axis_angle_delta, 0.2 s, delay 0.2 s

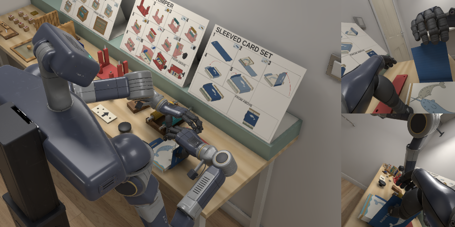R 384 -58 939, 0 67 -75, 0 75 67, 56, tips 15 11 124, 21 82 125, 4 82 126, -13 83 122, -28 84 109. L 495 -5 881, -12 -62 -78, -41 74 -53, 96, tips 16 18 119, 21 -112 121, 4 -112 122, -13 -113 119, -29 -110 98. Base. Camera -353 -822 2067, 51 53 -67, 72 -69 -1

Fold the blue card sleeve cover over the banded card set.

right position: 0.0 6.2 0.3; rotation: 0.90 -0.25 -0.37 0.3; gripper: 5.5; thumb: 0.0 0.0 0.0; index: 0.0 0.0 0.0; middle: 0.0 -0.1 0.0; ring: 0.0 0.0 0.0; little: 0.0 0.0 0.0
left position: 0.0 0.0 -0.1; rotation: -0.57 -0.82 -0.05 0.2; thumb: -0.1 0.0 0.0; index: 0.0 0.0 0.0; middle: 0.0 0.0 0.0; ring: 0.0 0.0 0.0; little: 0.0 0.1 0.1
base: 0.0 0.0 0.0
